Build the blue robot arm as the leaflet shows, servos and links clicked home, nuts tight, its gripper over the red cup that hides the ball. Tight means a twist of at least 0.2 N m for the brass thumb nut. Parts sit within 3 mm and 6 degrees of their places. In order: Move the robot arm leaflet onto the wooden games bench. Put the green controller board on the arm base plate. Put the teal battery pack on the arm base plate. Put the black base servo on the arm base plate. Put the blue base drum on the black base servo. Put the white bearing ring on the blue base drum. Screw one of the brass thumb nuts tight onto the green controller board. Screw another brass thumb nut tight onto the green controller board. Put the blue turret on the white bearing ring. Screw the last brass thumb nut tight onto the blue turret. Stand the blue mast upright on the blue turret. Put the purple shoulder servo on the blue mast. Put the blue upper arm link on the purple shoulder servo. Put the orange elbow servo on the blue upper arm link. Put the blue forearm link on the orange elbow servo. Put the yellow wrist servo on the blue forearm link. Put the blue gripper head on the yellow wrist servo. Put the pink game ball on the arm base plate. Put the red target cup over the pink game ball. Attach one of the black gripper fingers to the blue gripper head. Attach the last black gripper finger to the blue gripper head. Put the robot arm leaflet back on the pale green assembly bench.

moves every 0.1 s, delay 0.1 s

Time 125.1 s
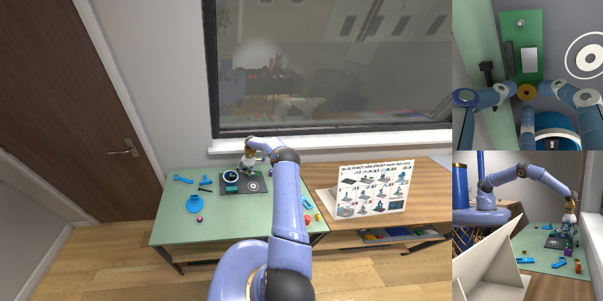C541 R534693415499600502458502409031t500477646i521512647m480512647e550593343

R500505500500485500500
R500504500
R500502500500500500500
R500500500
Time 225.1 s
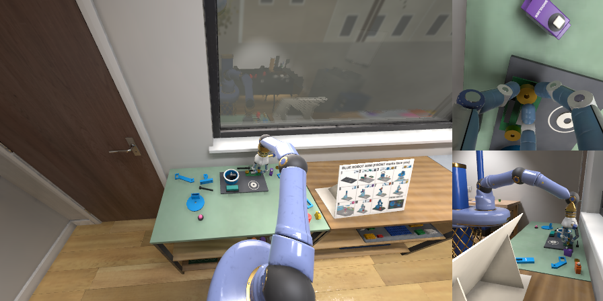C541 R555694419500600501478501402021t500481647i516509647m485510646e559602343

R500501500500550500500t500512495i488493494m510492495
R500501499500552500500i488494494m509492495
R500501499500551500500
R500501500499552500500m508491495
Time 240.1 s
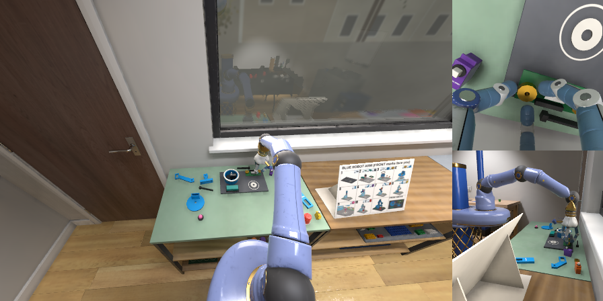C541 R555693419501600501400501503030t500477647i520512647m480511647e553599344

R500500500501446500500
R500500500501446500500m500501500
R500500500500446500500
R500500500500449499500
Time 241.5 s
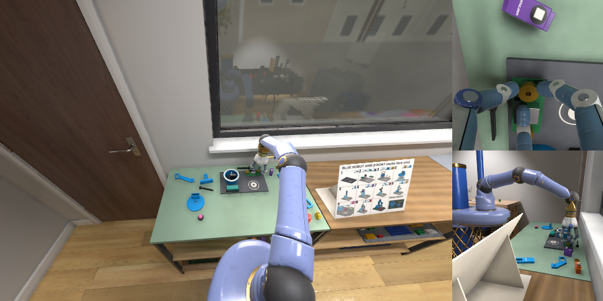C541 R555694419500600501461501408025t500480647i518510647m480505646e559601343

Rt500501500i500501500m506503501
Rt500503498i496498498m504503499
Rt500507497i492495496m508500497
Rt500511495i487492493m512498494
R501502498499504500500m513497494
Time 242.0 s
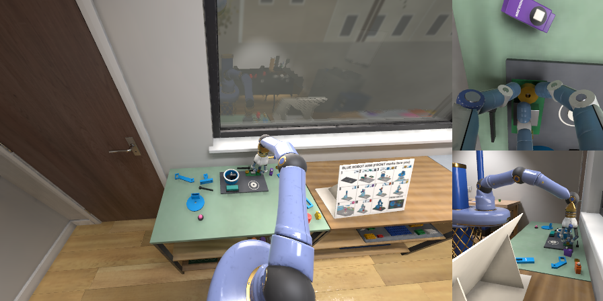C541 R555694419501600501462501408020t500482647i516509646m484504646e559601343

R500502498499523500500
R500502498500544500500i489494495m512497495
R500502498500553500500
R500502498499556500500
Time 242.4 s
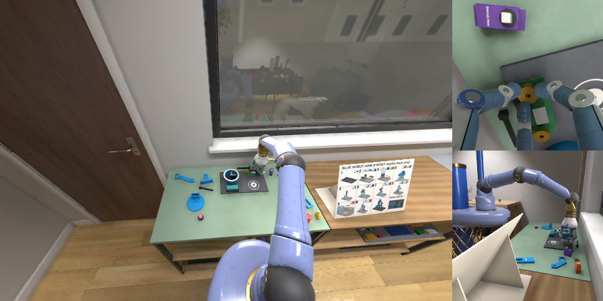C541 R555694419501600502427502432019t500482646i515509646m484504645e557601343

R500502498499556501500
R500502498499555501500
R500502498499556500500
R499503499499556500500
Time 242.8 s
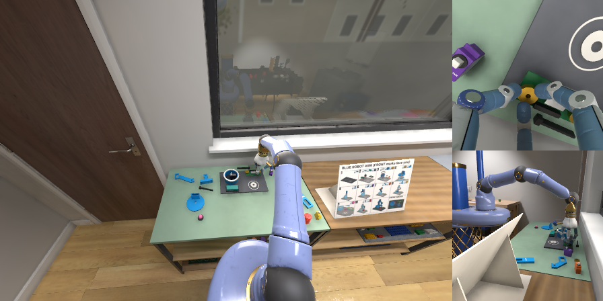C541 R555694419501600501400500507019t500483646i515510646m484504645e554599344

R499503499499556501500i490492494m512496494
R499502499500556501500
R499503499500556500500e495499501
R499503499499556500500t500508497i492494496m510497496
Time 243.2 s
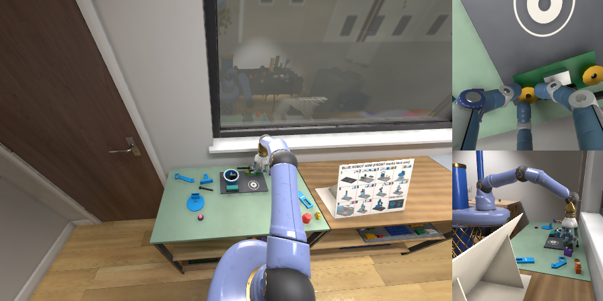C541 R556694419501600501437499578018t500483646i515509646m484504645e550599344

R499503499499556501500t500505498i496497499m506499498
R499503499500556501500
R499503499500556500500i494496498
R499503500499556500500t500506498i493495497m508497497
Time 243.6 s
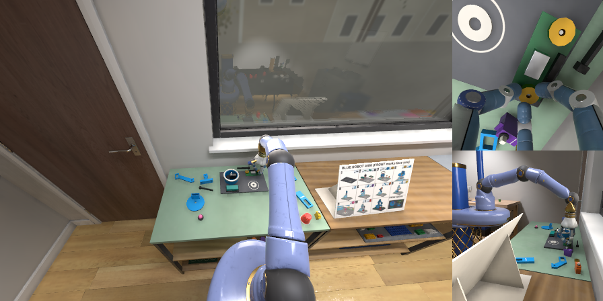C541 R555694419500600501515499599019t500483646i516510646m484505646e548598345

R499503500500556500500t500507497i491494496m508495496
R500503500500552500500i490493495m509495495
R500503500500533500500t500508496i489493494m510495495
Rt500509496i488492494m511495495
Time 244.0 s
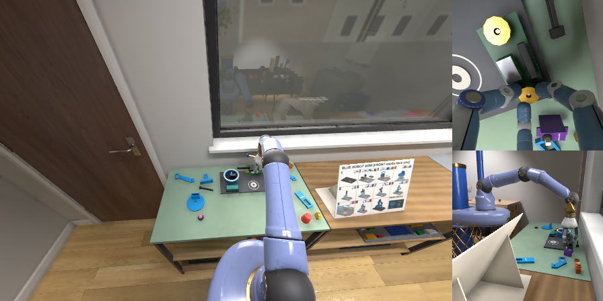C541 R555694419501600501578499562019t500483646i516510646m484504645e544598345

R500502500500503500500
hold
Rt500507497i492494496m508496497
R500501500t500502499i497498499m503499499
R500500500500497500500t500499500i501500500m499500500
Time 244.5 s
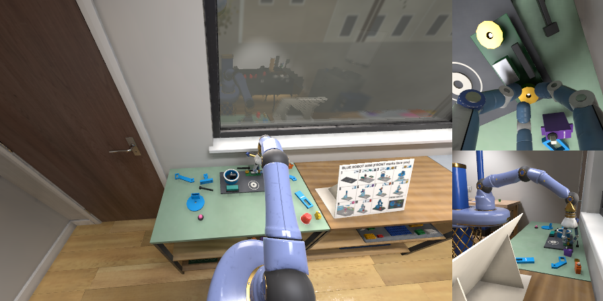C541 R555694419501600501581499558019t500483646i516510646m484503645e543598345

R500498500500478500500t500499500i501501500m499501500
R500497500500458500500t500498500i502501500m499501500
R500496500500448500500t500498500i502501500m498502500
R500497500500446500500t500497500i502501500
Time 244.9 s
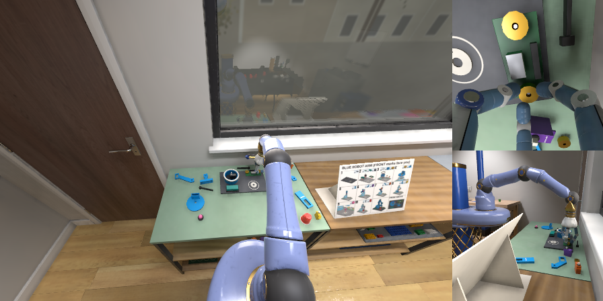C541 R555693419501600501549499587023t500481646i518511646m482504645e545598345

R500498500500446500500t500497500m498504500
R500499500500446500500i501500500m499505501
R500500500500446500500t500498500i501500500m499505501
R500500500500446499500
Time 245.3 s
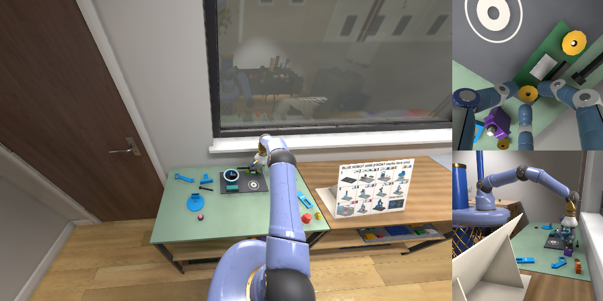C541 R555693419500600501469499595028t500478646i519511646m481509646e549597344

R500500500500446499500
R500500500500446500500m499501500
R500500500500446500500
R500499500500446500500
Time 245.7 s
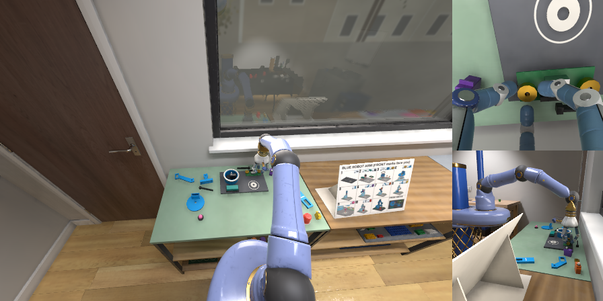C541 R556693419501600501410500543030t500477646i520511646m480511646e552598344

R500499499500446500500
R500500500500445500500
R500500500500445500500
R500500500501446500500
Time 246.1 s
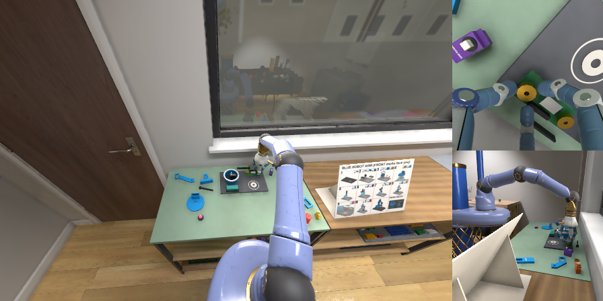C541 R555693419501600500408501462030t500477646i520511646m479511646e555599343

R500500499501446500500
R500500500500450499500
R500504500500468499500
R500507500500489500500
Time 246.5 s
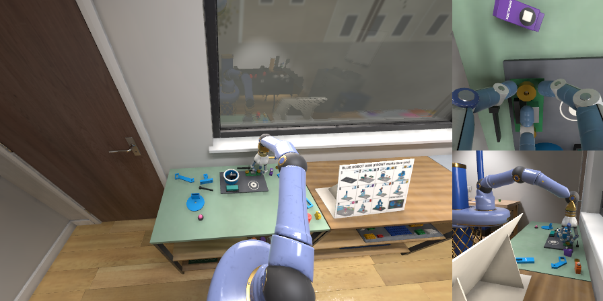C541 R555693419501600501459501409030t500477646i520511646m480511646e558601343

Rm499502501
R500505500m498503502
Rm497504503
Rm495504503
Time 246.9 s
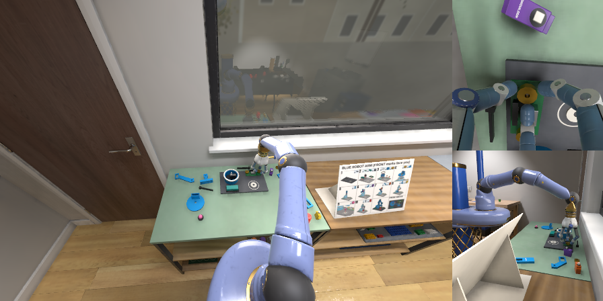C541 R555694419501600501463501407027t500477646i520511646m484509644e559602343

Rt500502500i498499500m497502503
Rt500507500i497498500m500500502
Rt500509500i496498500
Rt500504501i496498501m497502502
R500503499500504500500t500498500
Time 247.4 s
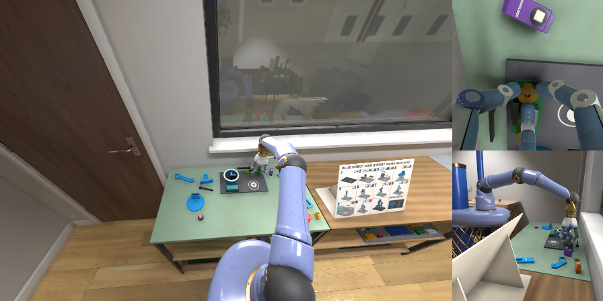C541 R555694419501600501463501407021t500482647i517510646m485509645e559602343

R500503499500523500500t500503498i498498498m500499500
R499503499499544500500t500508497i494496496m505496498
R499503500499553500500t500512496i490495494m509493496
R500502500500556500500t500512495i489495494m508492495
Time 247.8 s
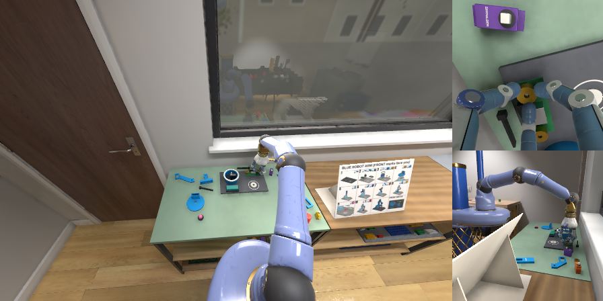C541 R555694419500600501427501431019t500482647i516508646m486510645e558601343

R500502499500556500500i489495495m508491496
R499503499499556500500t500509496i491496496m506491497
R500503499499556500500t500506498i497498499m502494499
R500503499500556500500
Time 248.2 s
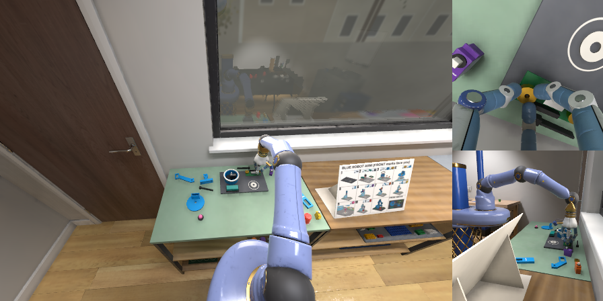C541 R555694419501600501400501507017t500483647i514509645m487510645e554600344

R500503499500556500500
R500503500499556501500t500506497m503493498
R500503500499555501500
R500504499499556500500
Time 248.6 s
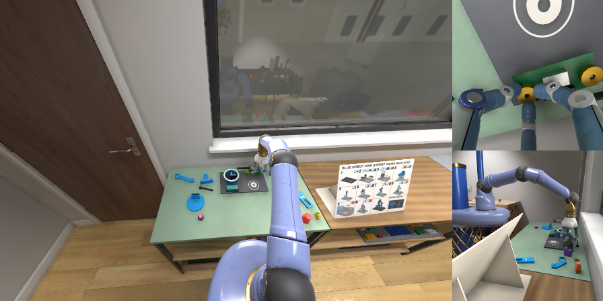C541 R555694419500600501437499577018t500483647i514508645m486510645e551599344

R500504499500556500500
R500504499500557500500
R501503499499555501500
R500503499499555501500t500507497i497498499m503492497
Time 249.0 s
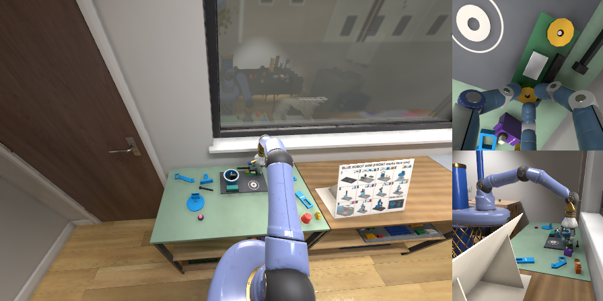C541 R555694419501600501514498599018t500483646i514509646m486510645e546598345

R500504498499556500500
R500504498499552500500
R500503499500534500500
R500503499
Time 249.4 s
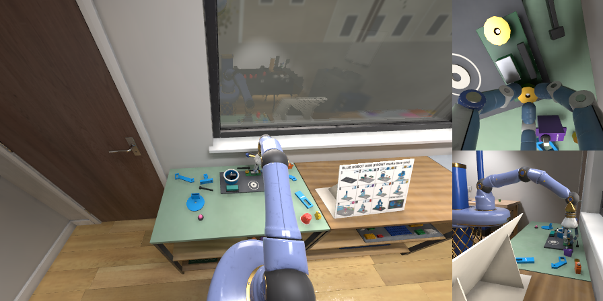C541 R555694419501600501578499563018t500483646i515510646m487510645e543599345

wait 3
Rt500506498i497498499m503495499
R500502499t500503499i499499499m501497499
R500500499499498500500t500499500i501500500m500499500
R500499499499481500500m499500500
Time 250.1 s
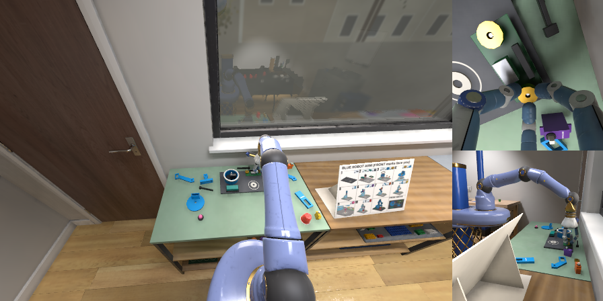C541 R555694419501600501580498560019t500483647i515510646m487510645e542598345

R500497499500462500500t500498500i501501500m498500500
R500496499500452500500t500498500i502501500m498501500
R500497500500451500500t500496500i503501500m497502500
R500499500500451500500m497501501
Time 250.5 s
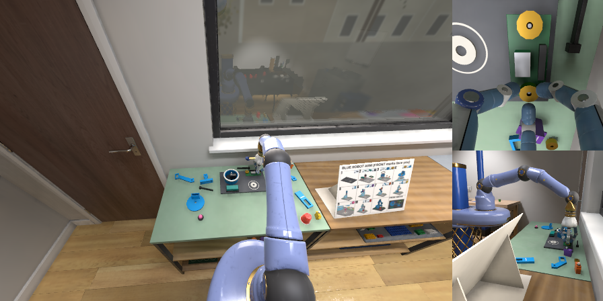C541 R555693419501600501535499594023t500480647i517511646m485511645e544597345

R500499500500450500500t500497500m497501501
R500499500500450500500i501500501m497500501
R500500500500450500500i501500501
R500500500500450500500
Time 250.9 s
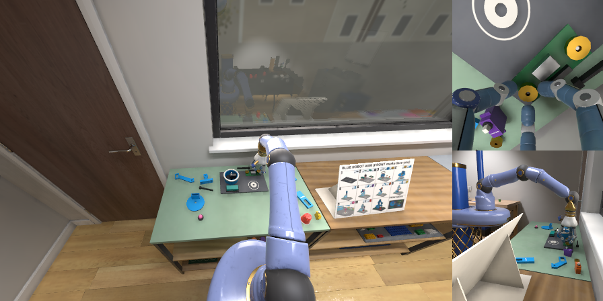C541 R555693419501600501461499592029t500477647i519512646m481511646e548597344

R500500500500451500500i501500500
R500500500500451500500
R500500500500451500500
R500500500500451499500
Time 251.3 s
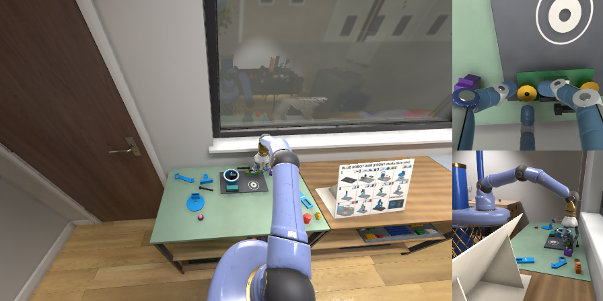C541 R555693419500600501409500541030t500477647i520512647m480511646e552598344

R500499500500451499500
R500499500500451500500
R500500500500451500500e512504497
R500500500500450500500
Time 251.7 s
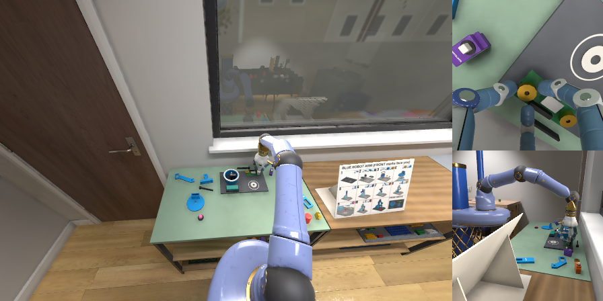C541 R555693419501600500405501468030t500477647i520512647m480511646e555599343

R500501500500454500500
R500504500501472500500
R500507500501490500500
R500505499
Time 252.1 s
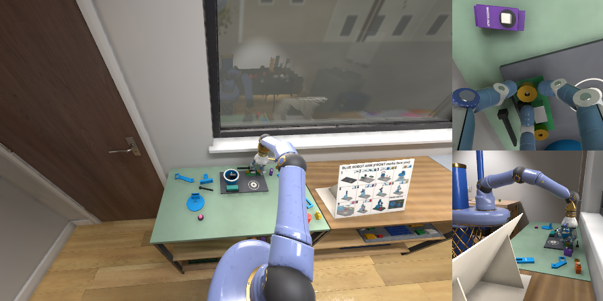C541 R555694419501600501435501424030t500477647i520512647m480510646e558601343

Rm499503501
Rm499504502
Rm499505502
Rt500503500i498499500m501503502
Rt500505500i496498500m503501501
Rt500505500m504500501
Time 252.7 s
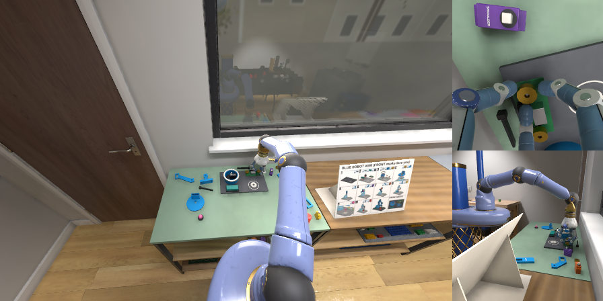C541 R555694419501600501436501424029t500477647i520512647m481509646e559601343

Rt500505500i496497500m504500501
R500502500499504500500t500499500i496497500m500503501
R500502500499521500500t500499499i498499500
R499502499500540500500t500505498i495498498m505498498
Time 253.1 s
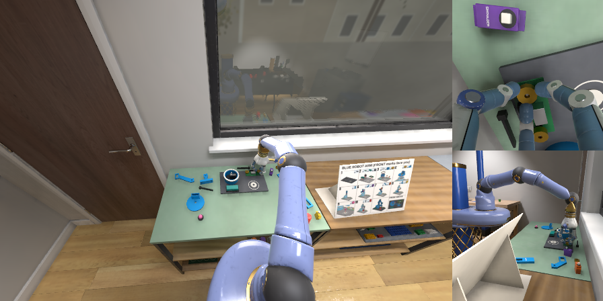C541 R555694419500600501434501425022t500481647i516509647m483508647e558602343

R499502499500549500500t500510497i490495495m509494496
R501502500500551500500t500512495i488493493m511490494
R501501500499550500500t500512495m509491495
R500501500499551500500i490493494m509490495
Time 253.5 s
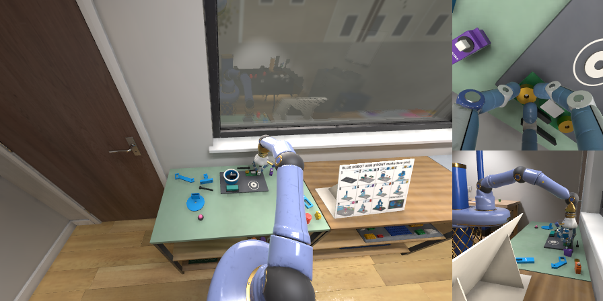C541 R555695419500600501402501480019t500481647i514509646m487511646e556600343

R500502499500551500500
R501501499500551500500
R501501499499551501500
R500502499499551500500m509488494
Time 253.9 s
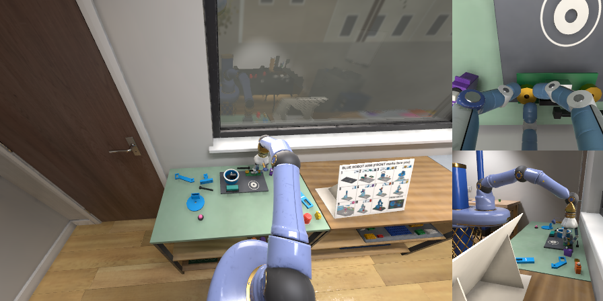C541 R555694419501600501415500553018t500482646i514508646m487512646e552599344

R500503499499551500500t500509496i493496497m506489495
R501503499500551500500t500506497i497499499m503491497
R501503498500551500500
R500502498499551500500
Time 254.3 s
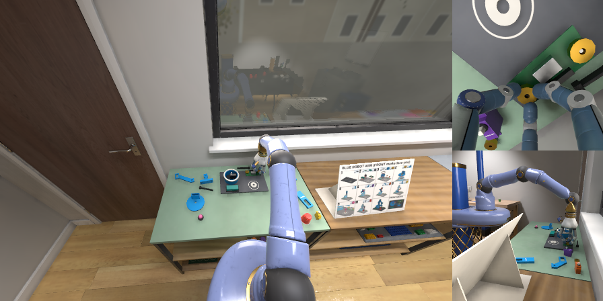C541 R555694419500600501474499597019t500482646i515508646m487512646e549599345

R500502499499552500500t500507497i494497498m504489496
R500503499500551500500
R500503499500551500500
R500503499499548500500t500508497i492501498m502486497
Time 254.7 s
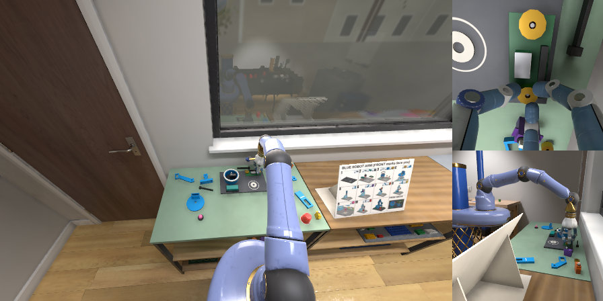C541 R555694419501600501547498588019t500482646i516506646m488513645e545598345

R500503499499531500500t500505498i492504499m502490498
hold
R500504499500503500500i491506498
hold
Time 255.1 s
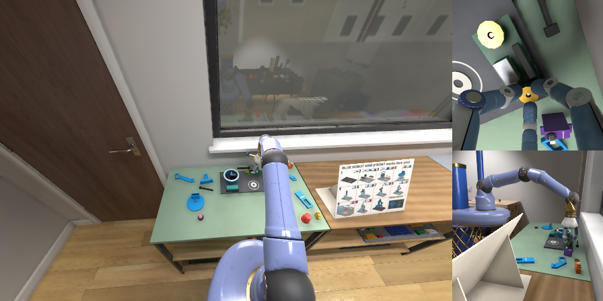C541 R555694419501600501580499559017t500484645i517503646m488511645e543599345

hold
R500502499t500503499i493504499m502495499
R500501499500497501500t500501500i498501500m500498500
R501500499500480500500t500499500i501500500m499500500
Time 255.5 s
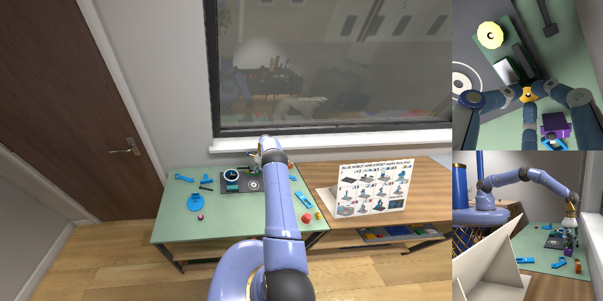C541 R555694419501600501580499560016t500485645i516504645m488511645e543598345

R501498499500462500500t500498500i502500500m499501500
R500497500499453500500t500497500i502500500m498502500
R500497500500450500500t500497500i503501500m498502500
R500499500500451500500t500493501i505505501m493502501
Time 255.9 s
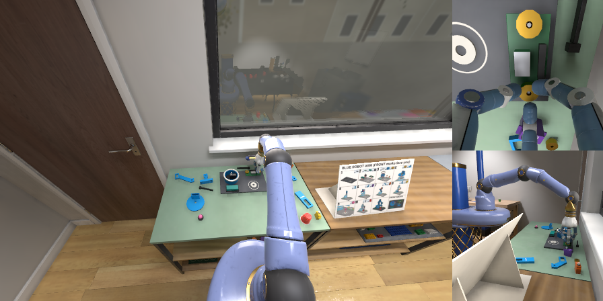C541 R555693419500600501535499594021t500482645i518505646m486512645e545597345

R500499500500451500500t500493501i504507501m493501501
R500499500500451500500
R500500500500451500500i501504500m497500500
R499500500500451500500t500499500i501501500m498500500
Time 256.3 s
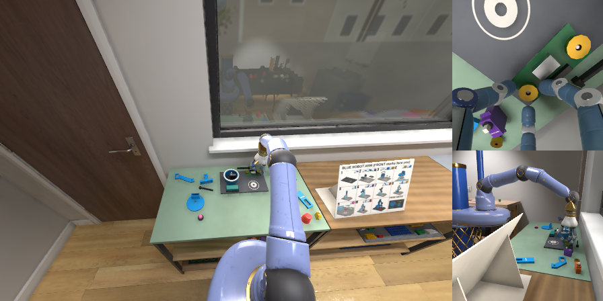C541 R555692419500600501462499592034t500475646i521514647m479513646e549597344

R500500499500451499500i503498500
R500500498500451499500i504497500
R500500498500450500500i505495501
R500500500500450500500
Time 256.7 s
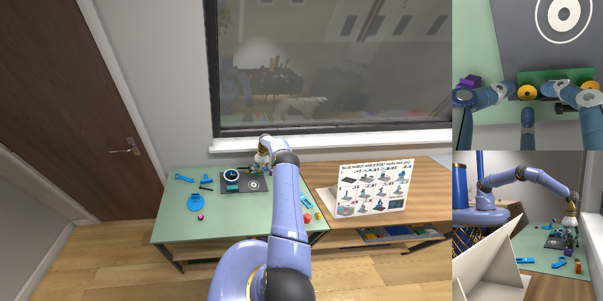C541 R555692419501600501409500542035t500474646i521514646m478513646e552598344

R500500500500454500500
R500500500500471500500i499500500
R500501500500490500500
hold
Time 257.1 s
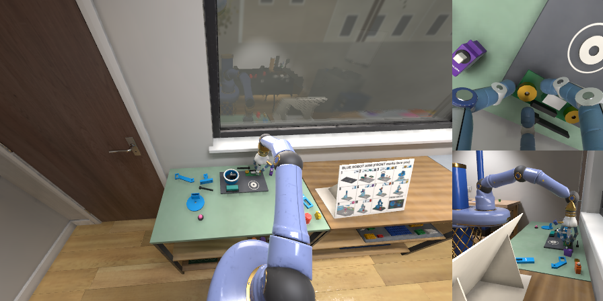C541 R555693419500600501401501489036t500474646i523513647m478513646e555599343

hold
hold
R500503500t500501500i497498499m502499500
R500506500t500505499i493496498m506496498
R499507500t500501500i498499500m501499500
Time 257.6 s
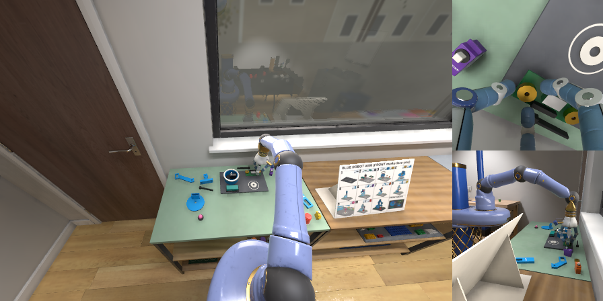C541 R555693419500600501401501489035t500475646i522513647m478513646e555599344

R499506500500500499500t500504499i495497498m505497498
Rt500499501i502501501m497503502
hold
Rm495505503
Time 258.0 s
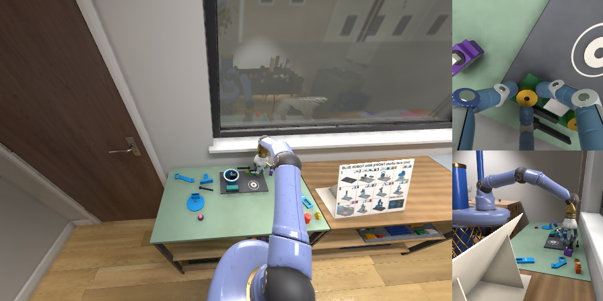C541 R555696419501600501401501489025t500478646i517510645m482508645e554601344

Rt500499500m495505502
Rt500503500i498499500m497504502
R499501500t500509500i493496500m498503501
Rt500506500i496498500m500502501
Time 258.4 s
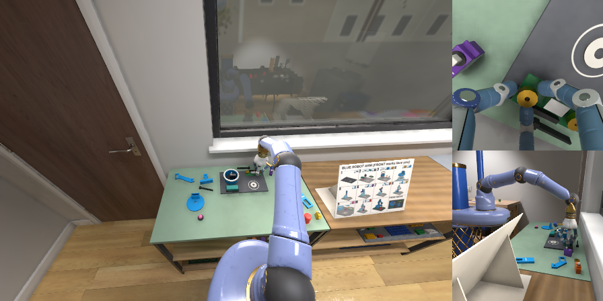C541 R555696419501600501401501490027t500478647i519511647m481509646e554601344

Rt500504497i493496496m508497497
Rt500512492i483490488m519491490
Rt500521486i473485480m528486481
Rt500518490i478488485m523489486
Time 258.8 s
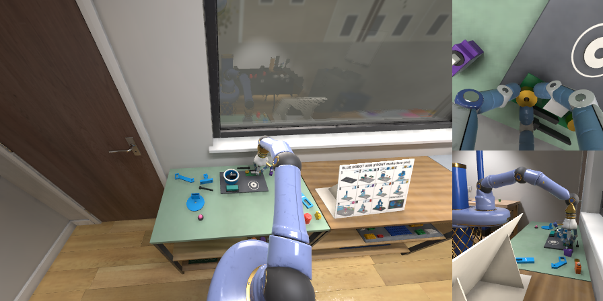C541 R555696419501600501401501489019t500483645i515508645m484508644e554601344

R499499500t500518490i477488485m523488485
Rt500520488i475486482m526486482
hold
Ri475487482
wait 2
R499499500500508500500
R499499500500515500500
R499499500500518500500
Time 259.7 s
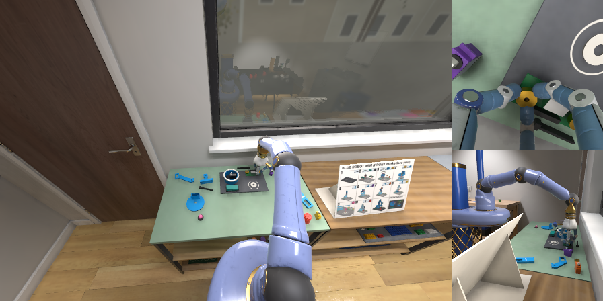C541 R555696419501600501400501497018t500482645i515507645m485508644e554601344

R499499500500519500500t500520489m524484483
R500499499500519500500
R500499499500519501500i473489482m521481483
R500499499500519501500
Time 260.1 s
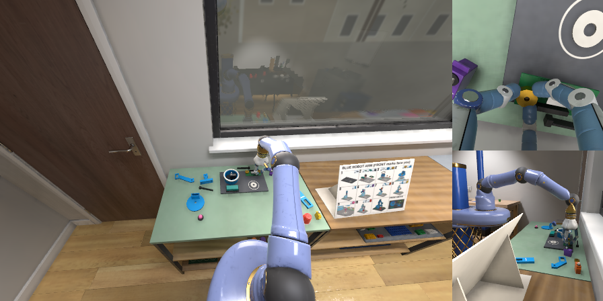C541 R555696419501600501403501524018t500482645i516505644m488511644e553601344

R499499499500519500500i471493482m519478483
R500499500500499500500
Ri470498483m517474482
R500500500
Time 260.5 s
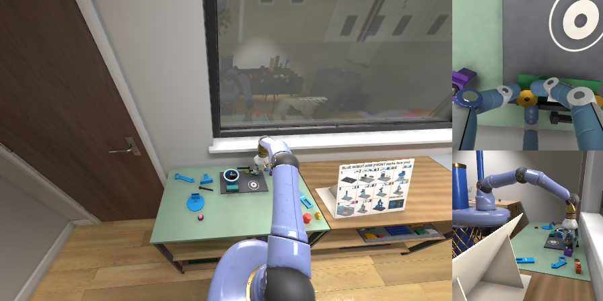C541 R555696419500600501405500532019t500482645i516503644m488512644e552601344

Rm517474482
hold
Rt501519490i474494485m519477483
R500499500500497499500t500509496i488497495m509491494
R500499500501492499500t500499500i500501500m500500501
R500499499501488500500i501500500m499500500
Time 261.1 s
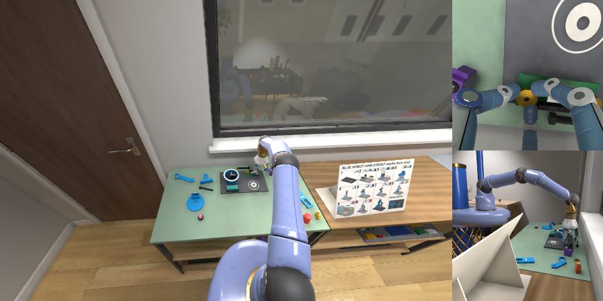C541 R555696419501600500404500529019t500481645i517504645m488512644e552601344

R501499499500487500500t500499500i501500500m499501500
R501500499500491499500t500499499i501500499m499501499
R500500500500496499500
R500500500500499500500t500499500
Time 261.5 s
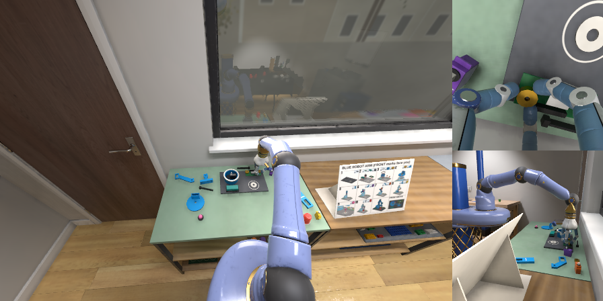C541 R555696419501600501401501513024t500480645i519505645m485513645e553600344

hold
hold
R500493499
R500487499
